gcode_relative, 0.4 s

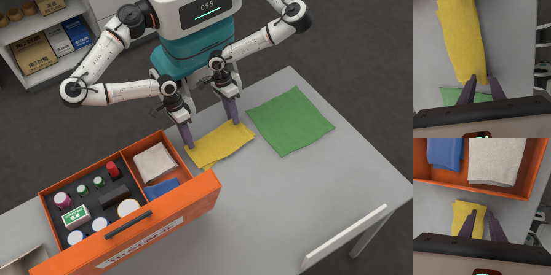R 349 -234 29, 36 1 -93, -93 0 -36, 34. L 350 -35 29, 36 0 -93, -93 0 -36, 34. Base. Camera 1114 -496 1253, -51 22 -83, 51 86 -8

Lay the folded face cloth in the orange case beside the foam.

T1 G91 G1 X-12.7 Y-0.3 Z16.8 A-0.3 B7.3 C0.0 S33.6
T2 G91 G1 X-13.4 Y-0.4 Z17.5 A0.0 B7.1 C0.1 S33.7
